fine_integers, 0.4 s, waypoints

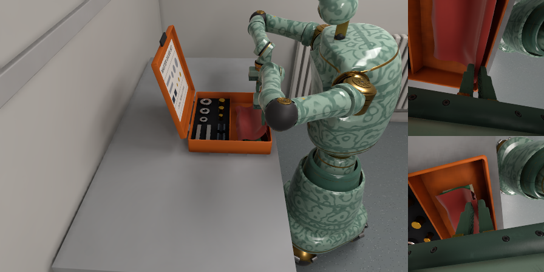R 375 -90 107, 0 0 -100, -100 -2 0, 10. L 363 127 106, 0 0 -100, -100 -2 0, 9. Base. Camera 501 1170 861, 8 -78 -62, -100 -8 -2
37463,-9000,10703,-22398,21953,-22,988,36253,12688,10613,-22378,22001,-16,908,0,0,0

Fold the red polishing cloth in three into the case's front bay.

37350,-8978,10497,-22403,21955,-31,95,36186,12699,10489,-22372,22006,-4,16,-1,4,0
